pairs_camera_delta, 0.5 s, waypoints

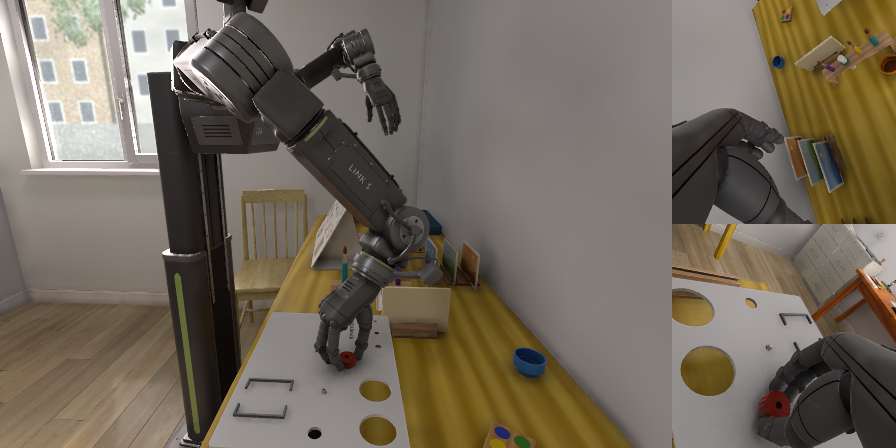R 16 190 477, 0 97 25, -86 13 -49, 21, tips 13 21 105, 20 55 106, 5 55 105, -8 35 47, -18 35 43. L 115 -271 906, 15 74 66, -41 -56 72, 81, tips 13 10 103, 18 -89 104, 3 -90 105, -11 -90 102, -24 -88 86. Base. Camera 406, 0 -97 -25

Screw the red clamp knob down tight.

R: position x=+0 y=+0 z=+0 rotation rx=+0.0 ry=-36.8 rz=-9.5 grip=+9 thumb thumb_x=+0 thumb_y=-4 thumb_z=-1 index index_x=+0 index_y=+5 index_z=+0 middle middle_x=+0 middle_y=+4 middle_z=+0 ring ring_x=+0 ring_y=-1 ring_z=+1 little little_x=+1 little_y=-1 little_z=+1 | L: position x=+0 y=+0 z=+0 | base forward=+0 left=+0 turn_left=+0.0
